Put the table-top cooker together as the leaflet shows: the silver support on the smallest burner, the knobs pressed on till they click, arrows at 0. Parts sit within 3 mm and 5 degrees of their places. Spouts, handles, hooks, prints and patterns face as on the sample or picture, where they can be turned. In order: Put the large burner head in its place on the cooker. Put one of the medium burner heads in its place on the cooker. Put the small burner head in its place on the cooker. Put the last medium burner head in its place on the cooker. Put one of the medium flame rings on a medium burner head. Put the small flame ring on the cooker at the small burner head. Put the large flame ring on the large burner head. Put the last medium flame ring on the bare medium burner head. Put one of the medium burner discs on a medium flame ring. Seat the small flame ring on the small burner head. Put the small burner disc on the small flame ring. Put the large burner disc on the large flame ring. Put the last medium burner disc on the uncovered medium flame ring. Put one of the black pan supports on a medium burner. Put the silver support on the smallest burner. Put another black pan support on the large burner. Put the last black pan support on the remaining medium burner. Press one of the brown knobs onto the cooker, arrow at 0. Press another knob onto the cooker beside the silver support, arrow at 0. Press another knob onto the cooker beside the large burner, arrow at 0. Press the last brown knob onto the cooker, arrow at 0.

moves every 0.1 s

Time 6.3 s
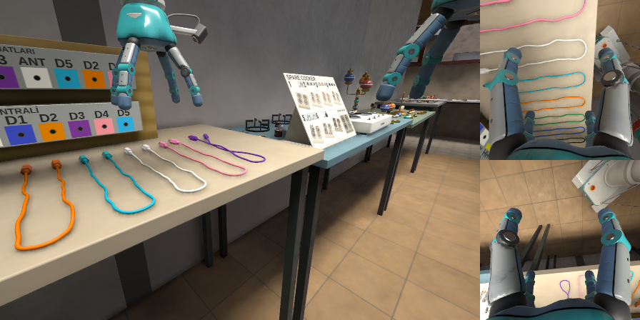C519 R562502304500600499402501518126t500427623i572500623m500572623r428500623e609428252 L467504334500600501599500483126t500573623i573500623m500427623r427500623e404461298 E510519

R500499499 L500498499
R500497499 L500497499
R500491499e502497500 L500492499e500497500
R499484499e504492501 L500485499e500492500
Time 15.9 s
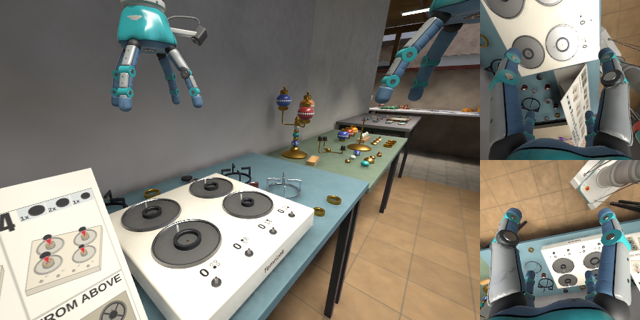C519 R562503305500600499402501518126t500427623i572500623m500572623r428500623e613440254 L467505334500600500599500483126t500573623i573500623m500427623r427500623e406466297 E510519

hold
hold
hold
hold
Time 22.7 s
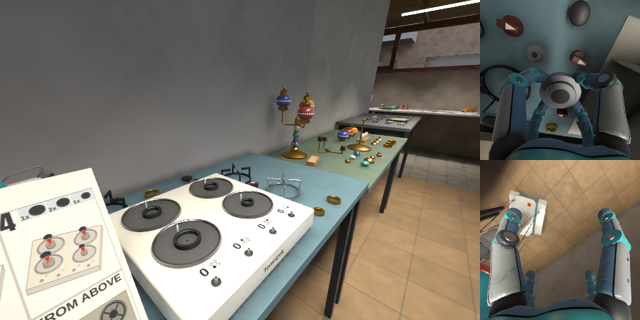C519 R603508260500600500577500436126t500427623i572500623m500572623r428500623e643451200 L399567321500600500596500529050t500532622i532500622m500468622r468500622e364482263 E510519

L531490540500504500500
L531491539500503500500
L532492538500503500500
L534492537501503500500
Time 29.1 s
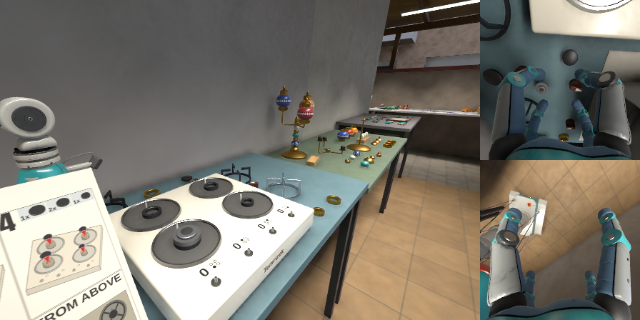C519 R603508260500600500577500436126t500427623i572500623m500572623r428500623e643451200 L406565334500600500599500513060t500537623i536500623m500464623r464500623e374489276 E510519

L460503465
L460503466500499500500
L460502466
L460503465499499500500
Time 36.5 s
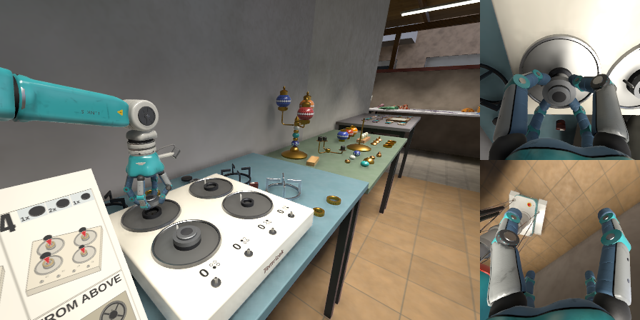C519 R603508260500600500577500436126t500427623i572500623m500572623r428500623e643451200 L445568362500600500600500509039t500525622i527500621m500472622r474500621e415497298 E510519

L500510499i459497471r540497472
L500507499i459497471r540497472
L500505499i459497470r540497472
L500504499i459497471r540497472
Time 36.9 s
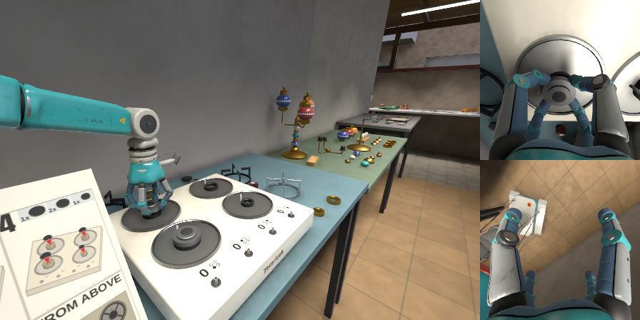C519 R603508260500600500577500436126t500427623i572500623m500572623r428500623e643451200 L445572362500600500600500509039t500525622i527500621m500472622r474500621e416499298 E510519

L500503499i459497471r540497472
L500503499i459497470r540497471
Li459497470r540497471
Li459497471r540497472
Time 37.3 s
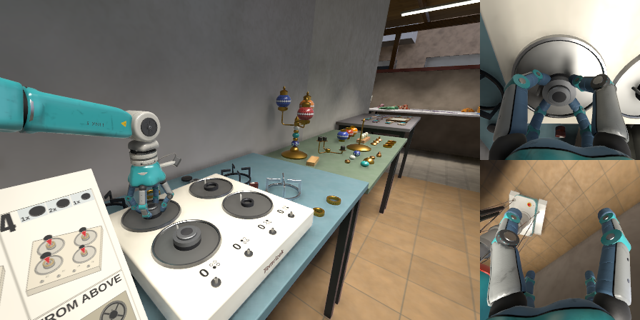C519 R603508260500600500577500436126t500427623i572500623m500572623r428500623e643451200 L445573362500600500600500509039t500525622i527500621m500473622r474500621e417500298 E510519

Li459497471m500545464r540497472
Li459497471r540497472
Lt500475486i467498480m500538475r533498481
Lt500491497i487499496m500515495r513499496
Lt500501500i500500501m500499500r499500500
Lt500502500i502500500m500498500r498500500
Lt500503500i502500500m500497500r498500500
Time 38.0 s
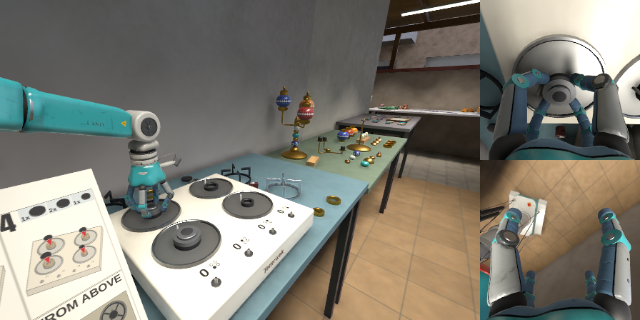C519 R603508260500600500577500436126t500427623i572500623m500572623r428500623e643451200 L445573362500600500600500509045t500528623i529500622m500470623r471500622e417500298 E510519

hold
Li501500500r499500500
L500499500
L500496500t500499500i499500500m500501500r501500500
L500481499t500500499r501500500
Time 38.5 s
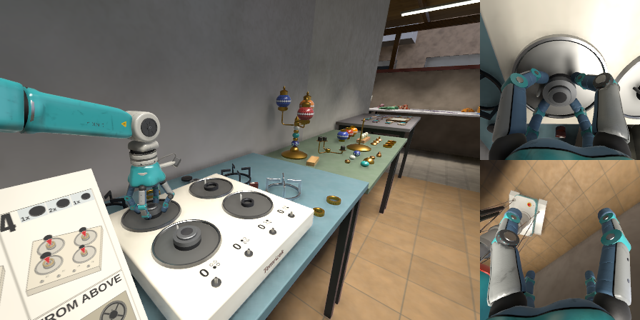C519 R603508260500600500577500436126t500427623i572500623m500572623r428500623e643451200 L445573362500600500600500509048t500530623i530500622m500469623r470500622e417500298 E510519

L496468497500501500500t500501500
L480470489500506500500t500501500r499500500
L463481479500510500500t500501501i501500501r498500501
L454493474500511500500t500501501m500499501
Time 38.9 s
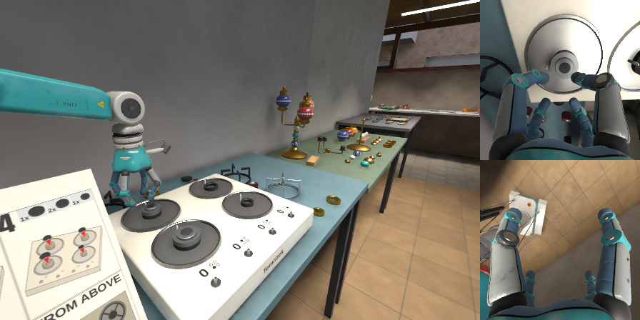C519 R603508260500600500577500436126t500427623i572500623m500572623r428500623e643451200 L436562358500600500600500501047t500530623i530500622m500470623r470500622e402494295 E510519

L453500474500512500500i502500501
L453504474500512500500m500499500
L453507474500512500500
L453509474499512499500
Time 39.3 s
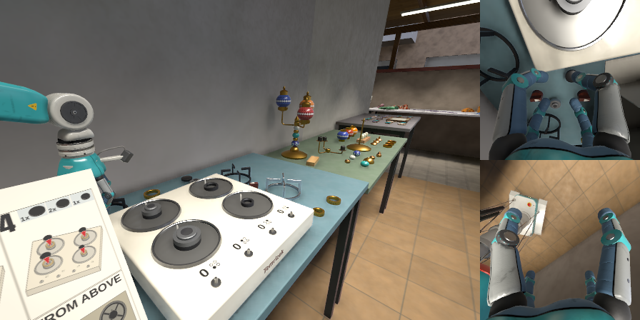C519 R603508260500600500577500436126t500427623i572500623m500572623r428500623e643451200 L415564346500600501599501483049t500531623i531500623m500469623r469500623e383491284 E510519

L453510474499511499500r499500500
L454511474500511500500
L457513476500512500500
L467521482500511500500
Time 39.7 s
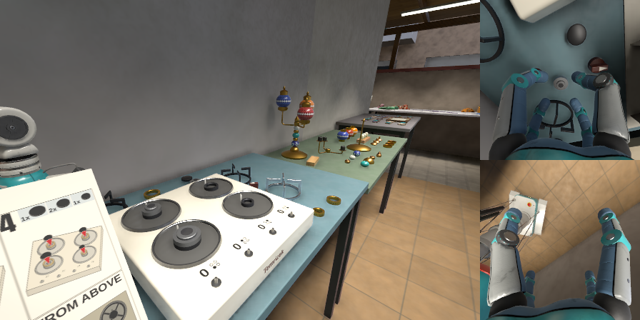C519 R603508260500600500577500436126t500427623i572500623m500572623r428500623e643451200 L395570335500600500594500466049t500531623i531500623m500468623r468500623e371489273 E510519

L479526488500508500500
L490517494500505500500
L497505498
hold
